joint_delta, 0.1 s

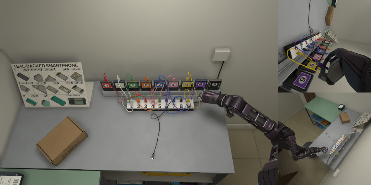R joints -48 32 75 115 46 -49 -50, 182 -647 194, 3 -83 -56, 100 0 5, 2, tips 16 28 90, 16 49 92, 5 38 52, -9 36 47, -19 35 42. Torso joints 725. Base. Camera 478 -51 1240, 4 -52 -85, -99 7 -8

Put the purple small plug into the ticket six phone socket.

R535534486371443610447498t501509496i501491495m500500500r500499501l500500500 B500500500
